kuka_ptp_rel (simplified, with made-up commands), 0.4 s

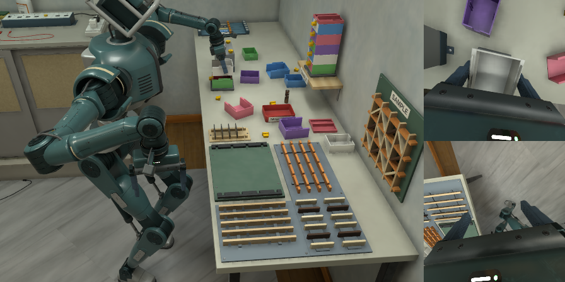R joints 108 90 -86 104 -85 111 -101, 343 -488 246, 0 0 -100, -90 -43 -1, 110. L joints 82 119 -91 118 86 -65 18, 269 547 109, 26 7 -96, 29 -96 1, 91. Torso joints 364. Base. Camera 684 -1199 960, -22 78 -59, 97 26 -1

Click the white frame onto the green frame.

L: PTP_REL {A1 -0.20, A2 0.03, A3 -0.54, A4 -0.10, A5 -0.23, A6 0.69, A7 -0.09}
L: GRIP(85.5)
